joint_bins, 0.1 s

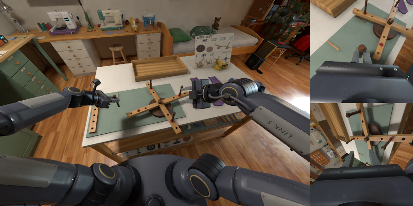R joints -29 -23 -12 124 164 -41 98, 372 -179 268, 62 34 -70, -74 -3 -67, 46. L joints 43 9 35 116 30 34 94, 468 192 158, 48 -55 -68, -75 -66 0, 10. Torso joints 426. Base. Camera 46 -6 633, 62 -5 -78, -8 -100 0

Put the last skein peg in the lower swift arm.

128 128 128 128 128 128 128 106 118 132 130 129 123 127 132 0 128 128 128 128
